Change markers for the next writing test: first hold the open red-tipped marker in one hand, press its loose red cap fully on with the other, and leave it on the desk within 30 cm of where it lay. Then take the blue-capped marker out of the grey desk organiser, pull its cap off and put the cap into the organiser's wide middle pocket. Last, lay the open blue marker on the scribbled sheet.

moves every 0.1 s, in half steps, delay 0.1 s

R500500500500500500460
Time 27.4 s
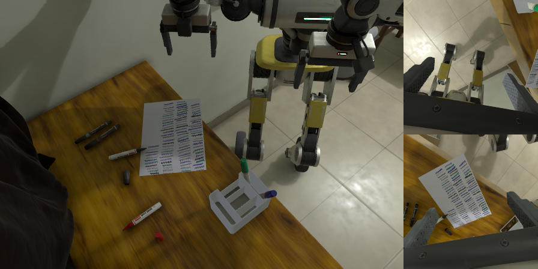C556 R483624401500600500599500485110e454582466 L560621362500600500401500515110e631579360

R498506490500508494460
R497518473498522487460
R493530457496534480463
R489538443496542478500
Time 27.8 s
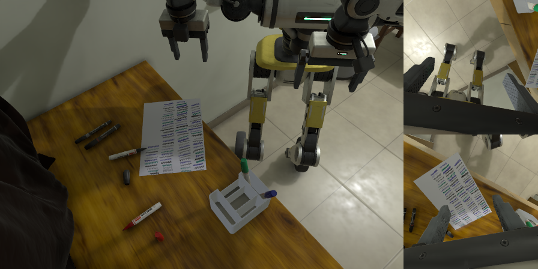C556 R482628396509600498595491471040e452583464 L560621362500600500401500515110e631579360

R489544434494548473500e486514474
R490546430494550471500
R488544428492554469500
R487544427494558468500
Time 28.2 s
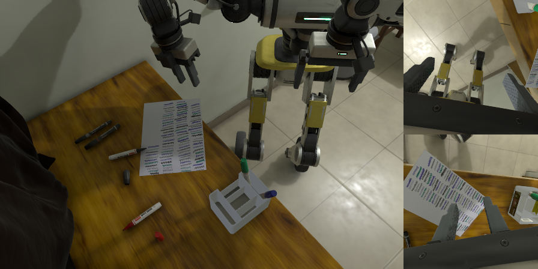C556 R480637381527595488573471439040e449588458 L560621362500600500401500515110e631579360

R487544424492562466500
R487544424492564464500e488528487
R484542424492566464500
R484540424492568464500
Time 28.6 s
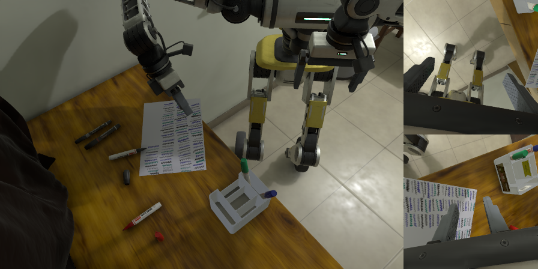C556 R477647365541585467527454415040e446595454 L560621362500600500401500515110e631579360

R482540423492570461500
R481540422492570461500
R480542423491570462500
R478542425491570462500 L500500500500500500460
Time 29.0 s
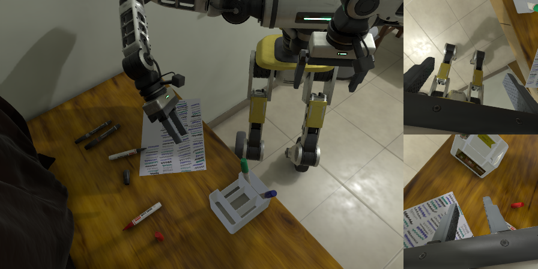C556 R473657348540571442468451419040e443603451 L560621362500600500401500515110e631579360

R482536430492562464500 L499500499501494499460
R481530440492554469500 L496500496504484498460
R478528446494550473500 L494500495505476497470
R478530440494552473500 L493500493507468495500
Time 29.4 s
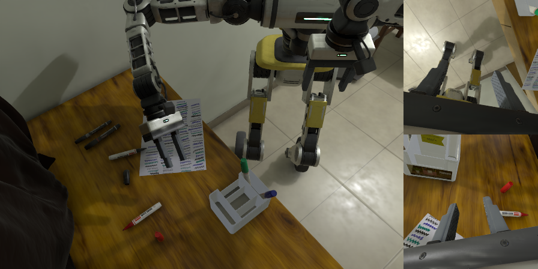C556 R469664335527560424427461443040e443626448 L559621361501600503400501505070e630578360

R479538433492556469500 L488500489510462495500
R476542431492558466500 L485500484510454495500
R476544431494556468500 L483500483511450494500
R476542436495552472500 L480498480511446494500
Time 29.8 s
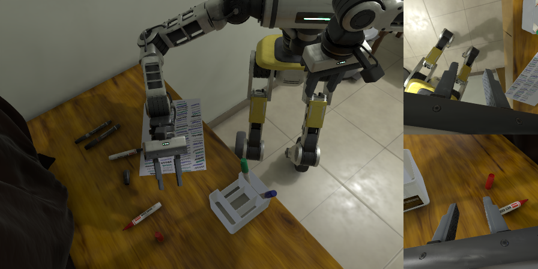C556 R464673320507552415404480480040e451650438 L556621358503599511404506472041e625578360

R477536442496550475500 L477498477514442493500e473496503
R480528453496544478500 L477498477514438493500
R484524464496538480500 L476496479514436493500
R489514479496526486500 L482498484510454495500
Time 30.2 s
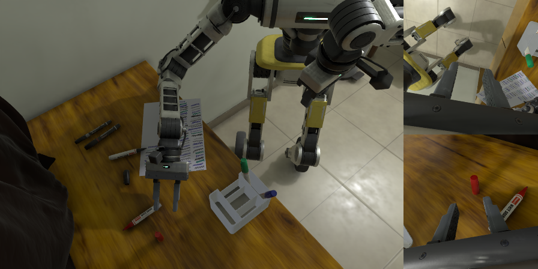C556 R461680309488550414401497513040e464665427 L551620353501597522427516433041e620578360

R495506493
hold
R500500500 L501500501500500500500
L500500500
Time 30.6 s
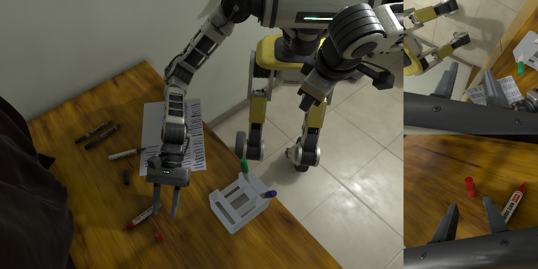C556 R460681308485550415402500518040e466667426 L551620352500597524434518427041e619578360

hold
R498506487
R492514469
R492520455
R490522451 L500500500500500500492
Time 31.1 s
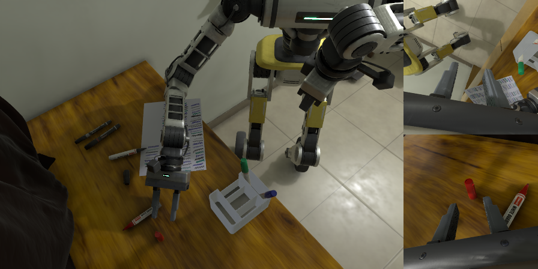C556 R459683304485550415402500518040e468667421 L551620352500597524434518427041e619578360

R490520454 L497500497501490499500
R492518464 L493500493505474497500
R496514475 L488500489510462495500
R498508487501500499460 L485500487510456495500
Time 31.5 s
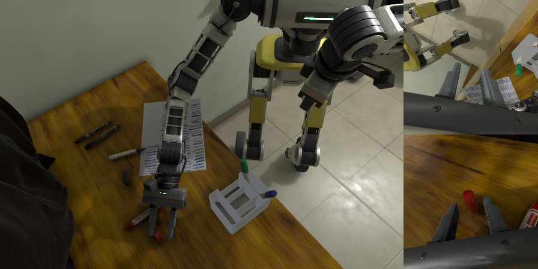C556 R457687295485550415402500517040e471666413 L549620351498596527444521420033e617579360

R500502494 L481498483511450494500
L479498481512444492500
L476498479512440492500
L474496475514438493500e483500504
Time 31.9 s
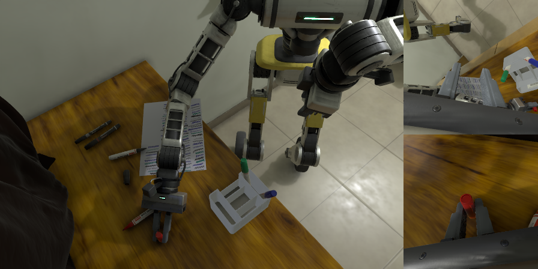C556 R457688294485550415402500517015e471666412 L545620347491594533480531407033e614580360

L473494473514434493500
L473494473515432492500
R503482503 L473494473515430492500
R509456505 L471494472515428492500
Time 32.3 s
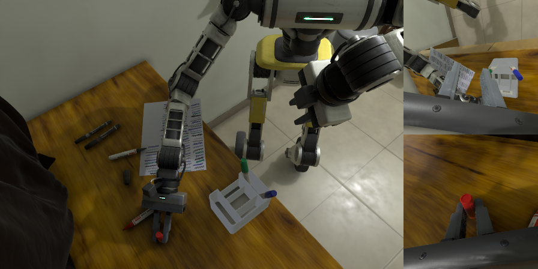C556 R457687294485551415402500517015e471665412 L540619341479591536528541413033e611581361

R528434511497494503500 L473494471515426492500
R551424518493484505500 L473496471516426490500
R567426527490474505500 L473498471516426490500
R578432532489468506500 L473498471516426490500
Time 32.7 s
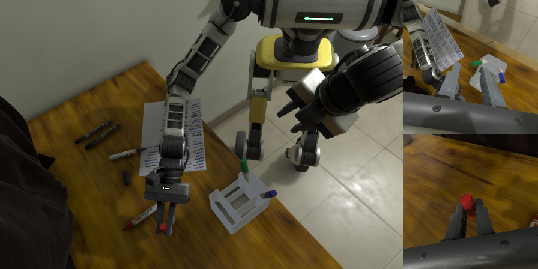C556 R465673297491547412400498510015e467664416 L534618335466589531571546447033e609581361

R586438533488464508500 L474500469515426492500e492488509
R590444534486462509500 L474502472515428492500
R593448537485460508500 L476506476515432492500
R594450538485458508500 L477508477515434492500
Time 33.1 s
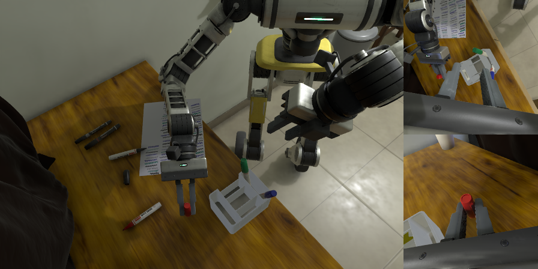C556 R484659305512538408402492484015e461661423 L528618329457588520590544498033e607579363

R593448537485458508500 L480510480515436492500
R592448538485458508500 L484512485512440492500
R589450538486462509500 L485516490511446494500
R583450536488466508500 L490514491511450494500
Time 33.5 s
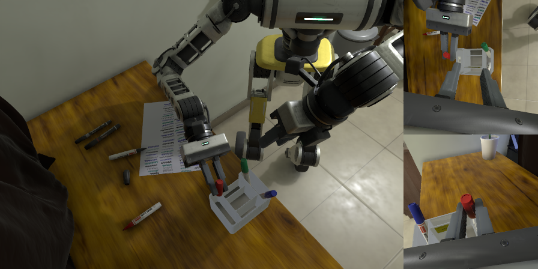C556 R504648314538530412412482456015e457656424 L524620325455589509582537544033e605577365

R568458528489468506500 L493514493510454495500
R551464524490472505500 L493512496508460497500
R531478517495484503500 L496508499505474497500
R512492505497494500500
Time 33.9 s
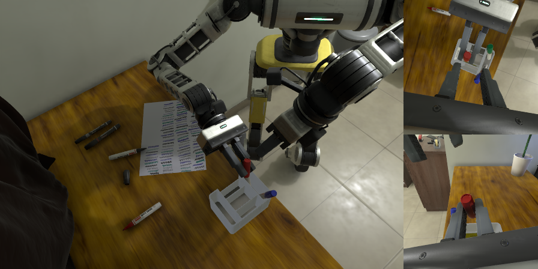C556 R517640320554526420424474440015e455653423 L522623323457590501565530570033e603575366

hold
L500500500500500500500
R500500500
hold
L492516501
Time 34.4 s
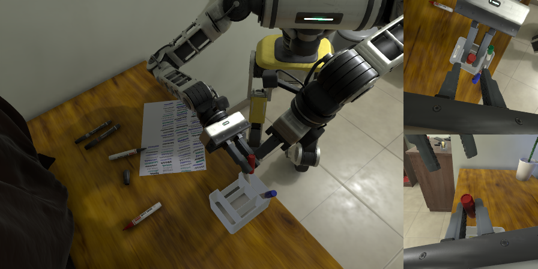C556 R518639320556525421425474439015e455653423 L522623323457590500563530571033e603575367

L483540501
L477552501501500501500
L477548501
L483532501
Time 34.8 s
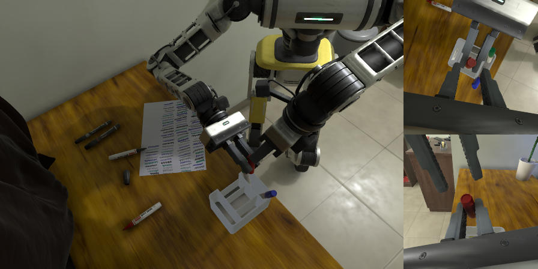C556 R518639320556525421425474439015e455653423 L518632324457590501563530572033e600579365

L492516501500500500468
L499506499
hold
L500500500
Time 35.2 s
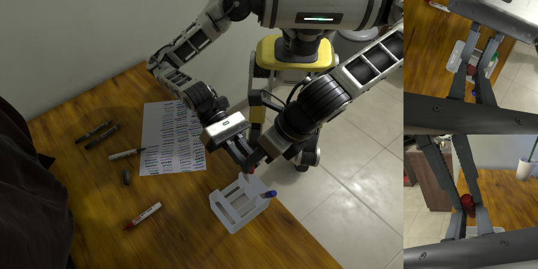C556 R518639320555525421425474439015e455653423 L517635324456590501563530572015e599580365

R500500500500500500517
hold
hold
hold
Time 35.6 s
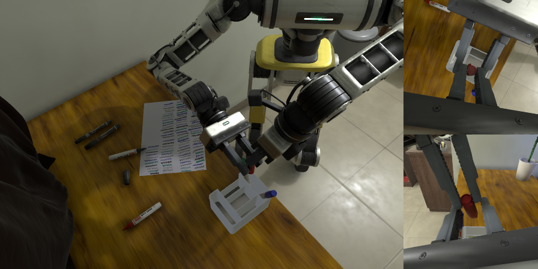C556 R518639320555525421425474439032e455653423 L517635324456590501563530572015e599580365

hold
R492496512
R482492527e478476531
R462496528507508498500
R442504521518520495500
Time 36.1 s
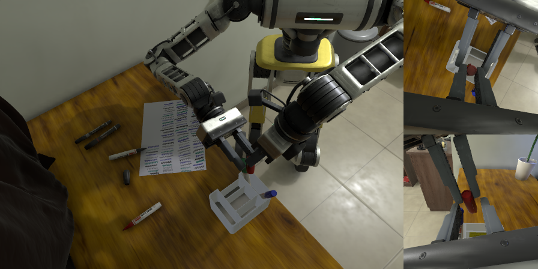C556 R513638324554526420423476441032e452649428 L517635324456590501563530572015e599580365

R427516510528532490500 L500500500510496504500
R418526499532538488508 L501498499522492509500
R414532488536542486500 L504496498532486515500
R414536485537546485500 L504496498541482517500
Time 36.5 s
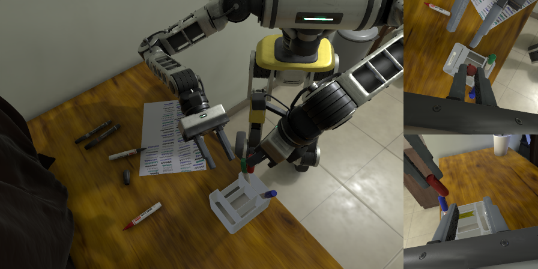C556 R496643324534542416408495460040e449645432 L517634324450586511557523579015e601584362

R414538485540552485500 L503494500545480518500
R416540487544554483500 L501492499548480521500
R418540487544554483500 L503490497550480522500
R421542486546556484500 L504490496551478521500
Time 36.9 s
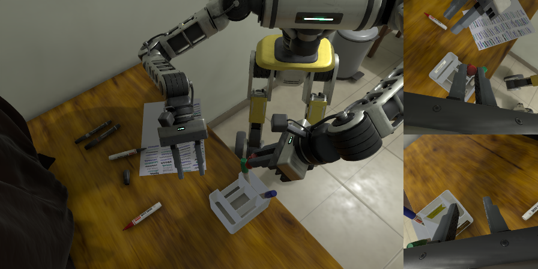C556 R478652321509566425401513500040e451645424 L518633323435569530542500591015e605593357

R423546488547556483500 L501492496549478520500
R423546488546554484500 L501492496547480520500
R427548489543552485500 L501490496539484519500
R433548489541550483500 L503492497532486515500
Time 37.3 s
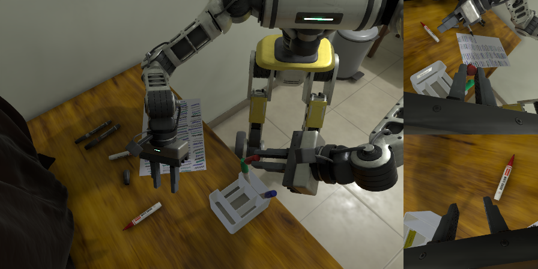C556 R461662318492587452412517545040e456643410 L518631322420546539530474592015e611601353

R440548490539546486500 L503496497522490509500
R450546493535542488500
R466542496531538490500
R477536499526532491500
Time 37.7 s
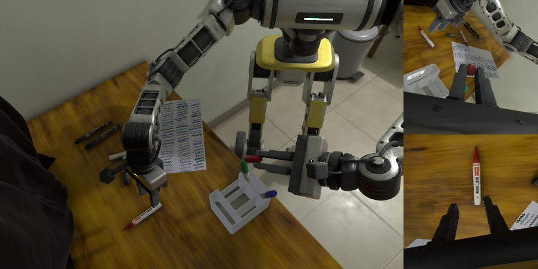C556 R450672316491598481433508574040e463639396 L518630322417539540527466590015e613603353

R490524499518520495500 L500500500
R496510499
R499502501500502500500
hold
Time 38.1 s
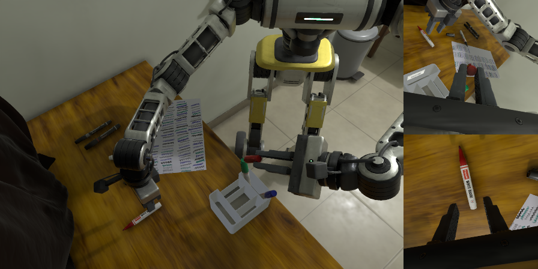C556 R449675316492599489441504580040e466636391 L518630322417539540527466590015e613603353

R500502500
R498514496
R497530492
R497544492
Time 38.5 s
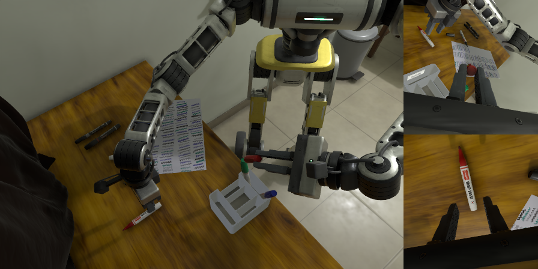C556 R448678315492599489441504580040e467637391 L518630322417539540527466590015e613603353

R497550492
R497546492
R497538492
R498524496
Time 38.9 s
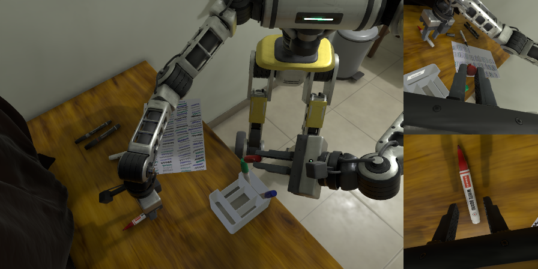C556 R448688313492599489441504580040e470639389 L518630322417539540527466590015e613603353

R499512499499500501460
R499506499
hold
hold
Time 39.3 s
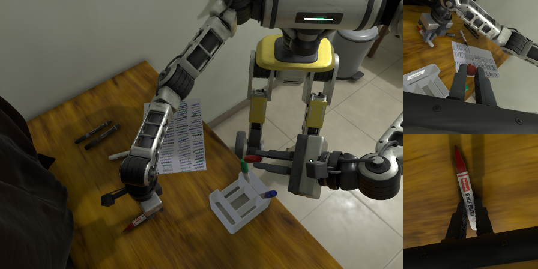C556 R448690313491599489440504580014e470639389 L518630322417539540527466590015e613603353

R500500500
R501490501
R503474503
R510458504494494500500
R520448510490482502500
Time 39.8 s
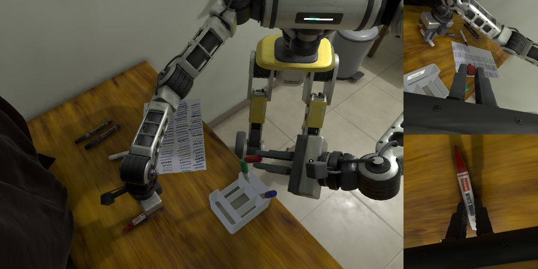C556 R448686314491599488440504580014e468639391 L518630322417539540527466590015e613603353

R532450515483472504500
R542454519479466506500e467528559
R551462524475460507500
R557466523472456507500
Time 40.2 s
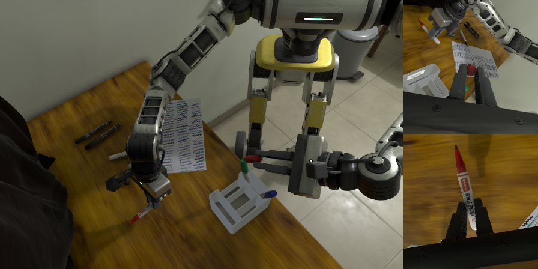C556 R456675317492596472424512564014e460644403 L518630322417539540527466590015e613603353

R560472523469452508500
R562474523468450506500
R567478524466448508500
R567480524465446509500
